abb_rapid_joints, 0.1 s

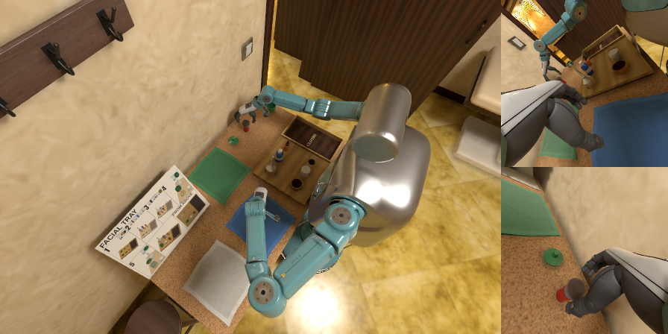R joints 49 18 -29 62 40 -61 -12, 631 -208 89, 0 0 -100, 91 43 0, 67, tips 15 6 125, 22 87 125, 4 88 125. L joints 77 75 -96 133 79 -40 -14, 330 200 163, 0 0 -100, -35 94 0, 70, tips 15 -4 125, 21 -89 126, 4 -90 125. Torso joints 367. Base. Camera 198 559 1223, 21 -41 -89, -88 -48 1
T_ROB_R: MoveAbsJ [48.6,18.5,-28.6,62.3,39.6,-60.8,-11.8], vmax, fine, tool0;
T_ROB_R: g_MoveTo 66.7;
T_ROB_R: Set_thumb [14.9,6.1,124.9];
T_ROB_R: Set_index [21.6,87.4,125.5];
T_ROB_R: Set_middle [3.8,88.2,125.2];
T_ROB_L: MoveAbsJ [77.4,74.7,-96.1,132.8,78.9,-40.1,-13.7], vmax, fine, tool0;
T_ROB_L: g_MoveTo 70.4;
T_ROB_L: Set_thumb [15.0,-4.3,124.5];
T_ROB_L: Set_index [21.2,-89.5,125.6];
T_ROB_L: Set_middle [4.3,-89.8,125.4];
Set_torso [366.6];
Set_base [0.0,0.0,0.0];

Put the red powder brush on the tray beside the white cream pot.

T_ROB_R: MoveAbsJ [48.1,18.0,-28.6,60.4,39.7,-59.0,-12.8], vmax, fine, tool0;
T_ROB_R: g_MoveTo 64.0;
T_ROB_R: Set_thumb [14.9,6.9,124.9];
T_ROB_R: Set_index [20.6,85.9,125.5];
T_ROB_R: Set_middle [3.8,88.1,125.2];
T_ROB_L: Set_thumb [15.1,-4.6,124.5];
T_ROB_L: Set_index [21.1,-89.8,125.6];
T_ROB_L: Set_middle [4.3,-90.2,125.5];
